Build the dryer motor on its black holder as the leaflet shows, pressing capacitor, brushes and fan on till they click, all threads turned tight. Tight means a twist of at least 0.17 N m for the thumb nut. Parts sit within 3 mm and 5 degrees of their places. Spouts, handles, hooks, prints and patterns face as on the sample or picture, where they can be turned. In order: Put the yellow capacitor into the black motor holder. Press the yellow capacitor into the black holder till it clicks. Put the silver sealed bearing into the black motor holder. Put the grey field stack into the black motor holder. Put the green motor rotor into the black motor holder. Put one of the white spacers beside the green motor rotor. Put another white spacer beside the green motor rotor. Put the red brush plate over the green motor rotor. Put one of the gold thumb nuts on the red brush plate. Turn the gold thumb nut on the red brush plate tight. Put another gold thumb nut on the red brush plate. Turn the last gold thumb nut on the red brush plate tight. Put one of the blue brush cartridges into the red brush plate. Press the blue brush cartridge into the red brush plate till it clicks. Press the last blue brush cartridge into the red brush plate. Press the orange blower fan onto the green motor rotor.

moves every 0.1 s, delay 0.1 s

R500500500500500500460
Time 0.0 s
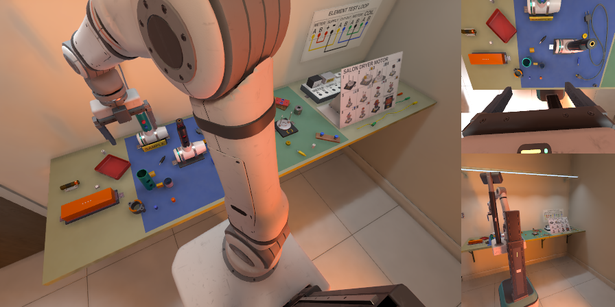C553 R428612351500600500585500552110e496519297 E469553

R499503499499497501460
R497507499498493502460
R495514498497487503460
R493521497496482505460
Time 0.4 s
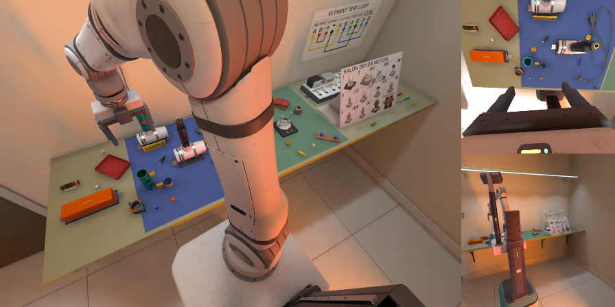C553 R426614350497600498580503560089e494519298 E469553

R492527495495477507460
R491531495495473509460
R491533495496471510461
R491533496498471511500
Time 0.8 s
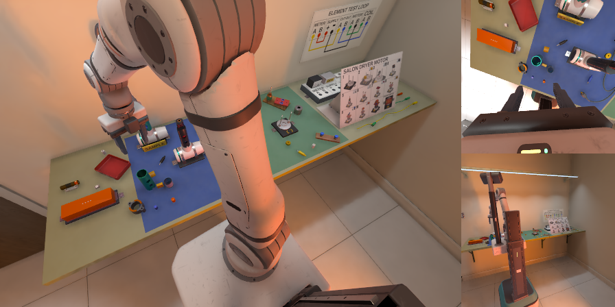C553 R423626348489599489553515583053e490521303 E469553

R493533497500471512500
R494533498501471512500
R496534500503471512500
R498535501505471512500
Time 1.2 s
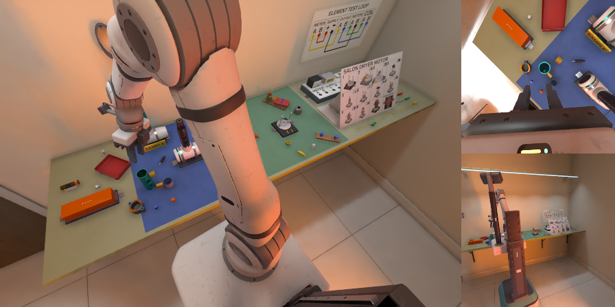C553 R420640347479596483514520597032e485524309 E469553

R501535501507472512500
R503535502508472511500
R505533503509474509500
R506529503509478507500
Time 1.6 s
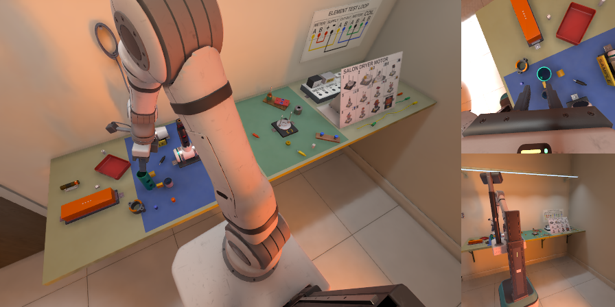C553 R421654348471594483475509596032e481528316 E469553

R506522502507483505500
R505514501505488503500
R503508501503493501500
R501503500
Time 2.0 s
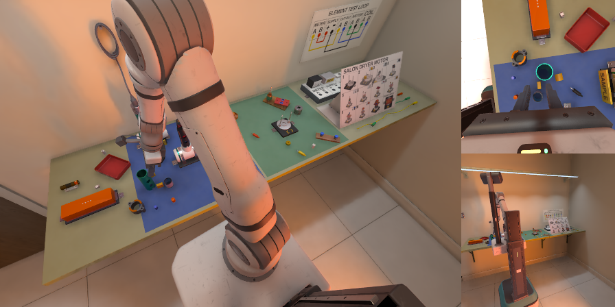C553 R423661349469594485458501591032e479530319 E469553

hold
hold
R501499500
R505499503500502501500
R509500505500503501500
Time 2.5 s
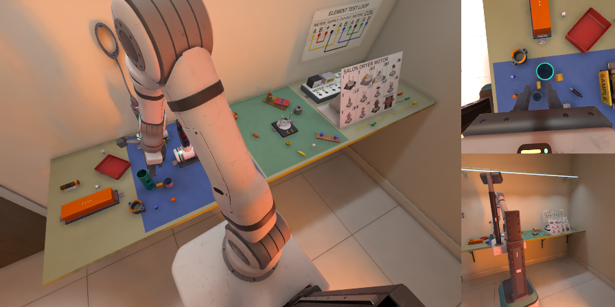C553 R424661349469594485458500591032e479530319 E469553

R509511505
R505524502500501501500
R497533498499500502500
R492532495499499502500
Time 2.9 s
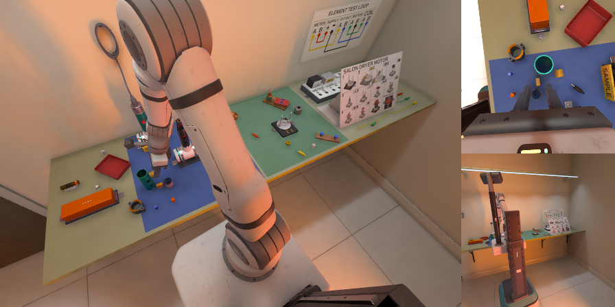C553 R426668350467593486460500592032e476533324 E469553

R492525494
R495516496500499501500
R498508498
R500502500
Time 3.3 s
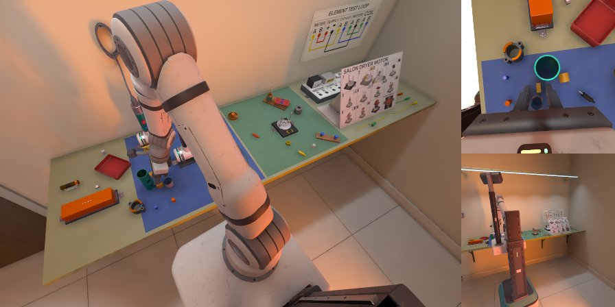C553 R423676349466593484458500591032e471538328 E469553

hold
hold
hold
R499508500
R499516499500501500500
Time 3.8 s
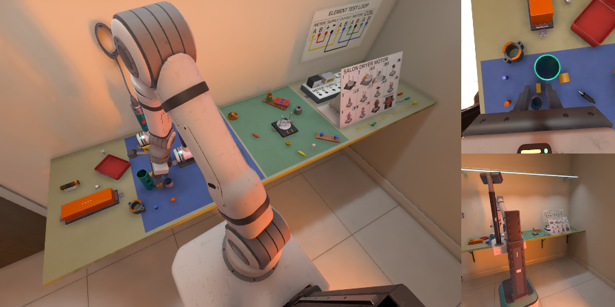C553 R423677349466593485458500591032e471539329 E469553

R499524499
R500525500500501500500
R500521500
R500514500
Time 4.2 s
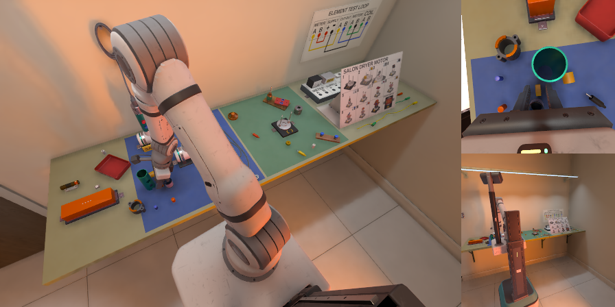C553 R423686349466593485459500591032e466545334 E469553

R500507500
hold
hold
R500499500500501500468
hold
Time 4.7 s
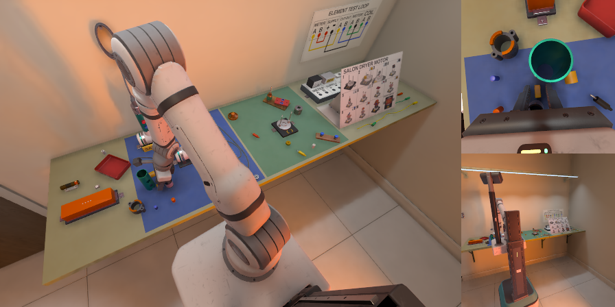C553 R423688349466593485459500591032e465546335 E469553

R500500499500500500500
hold
hold
hold
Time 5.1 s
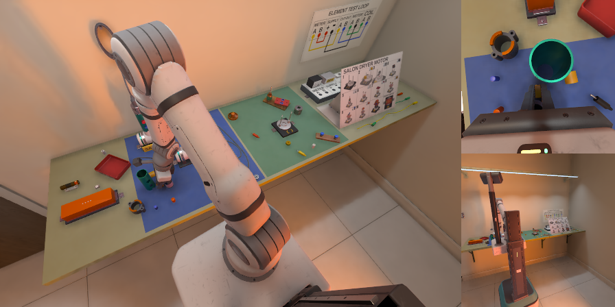C553 R423688349466593485460500592011e465546335 E469553

hold
hold
R500490500
R500479500
R501469501500502500500
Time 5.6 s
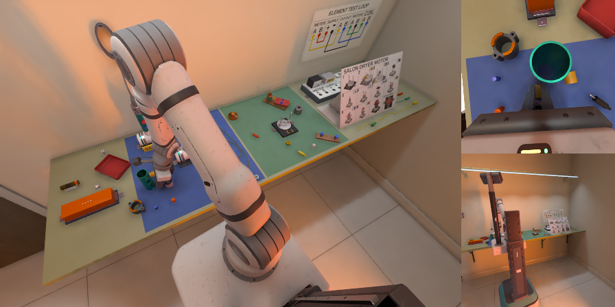C553 R423684349466593485460500592010e467544333 E469553

R504466501500505500500
R514464506500513500500
R527464510500522500500
R542470516500529501500
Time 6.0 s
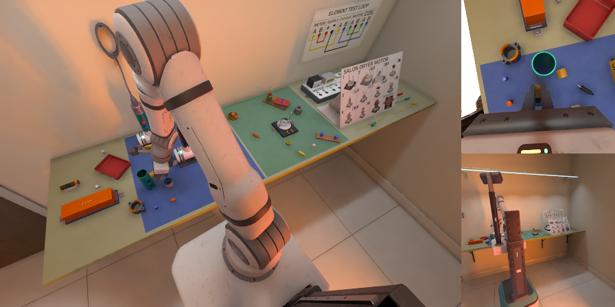C553 R428670351463593491476500597010e477533325 E469553

R552478519500532501500
R560486523500533501500
R563490526500532500500
R565492528500532499500
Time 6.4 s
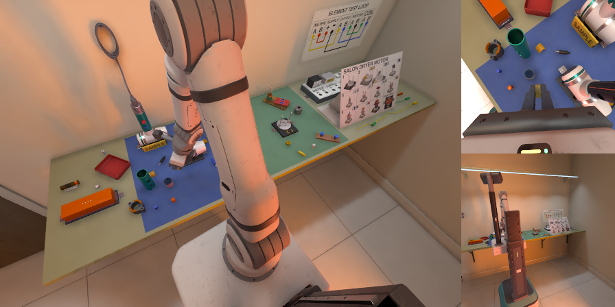C553 R450663360461592508520500598010e493526320 E469553

R564493530500531499500
R564493532500530499500
R564492534500529499500
R563491536499529498500
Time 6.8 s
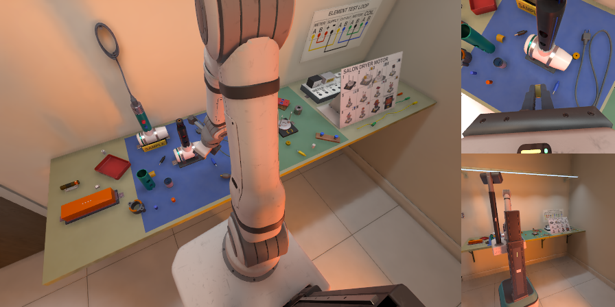C553 R476660372468592522558500582010e505523318 E469553

R562491538499529498500
R562491539499529498500
R562492538500529499500
R561492537500530499500
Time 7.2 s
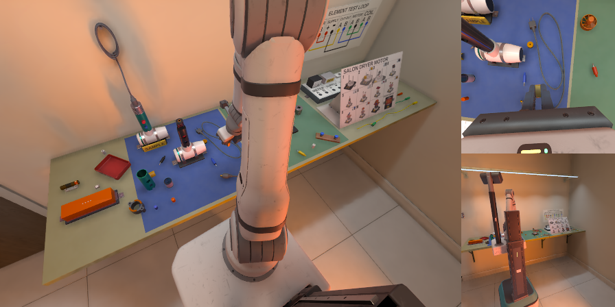C553 R500656387480593531585501553010e513523319 E469553

R559493536500530499500
R555494534499529499500
R551495531499528499500
R548496528500527499500
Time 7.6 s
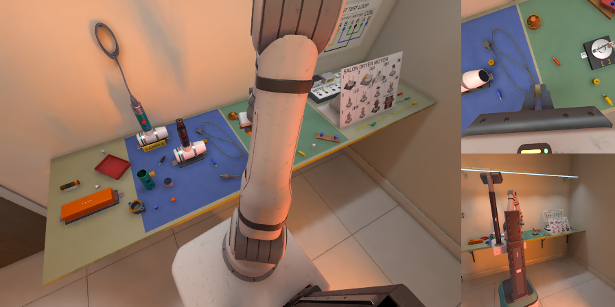C553 R522654400494593535599501515010e519525323 E469553

R546496526500526499500
R545496525500527499500
R546496525500528499500
R548496525501530499500
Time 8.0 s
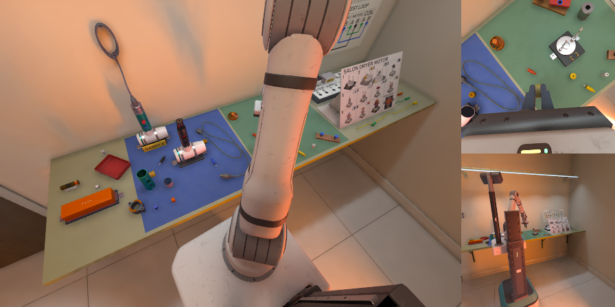C553 R540652410507593535598500479010e523528329 E469553

R550495526501532499500
R550495526501533499500
R549497525500533499500
R547502523500533499500
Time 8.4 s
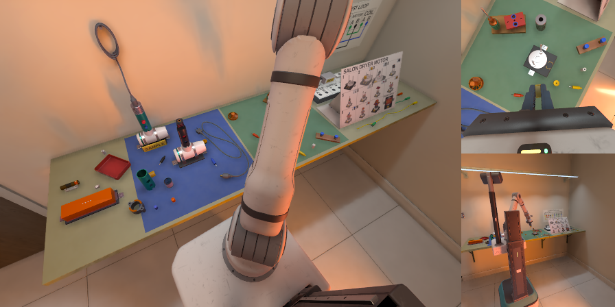C553 R560650420522593529579500439010e529533337 E469553

R544507521500532499500
R535514517501529499500
R526519512501525499500
R515521507501518499500
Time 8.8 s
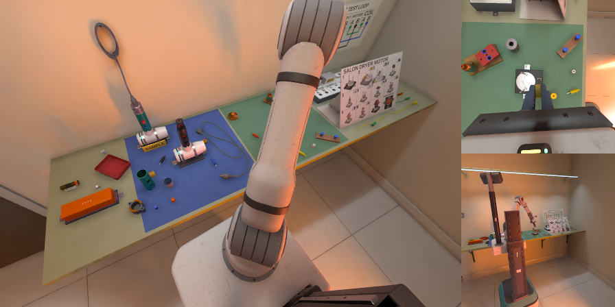C553 R574655427533593518549500413010e534543348 E469553

R507518503500511500500
R501511500
hold
hold
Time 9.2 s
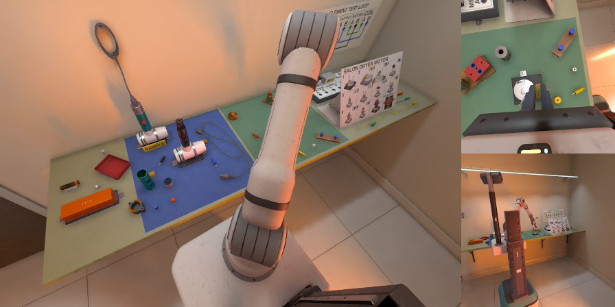C553 R576660428534593515540500408010e535547351 E469553

R500499500
hold
R500503500
R500510500
R499518499500498500500
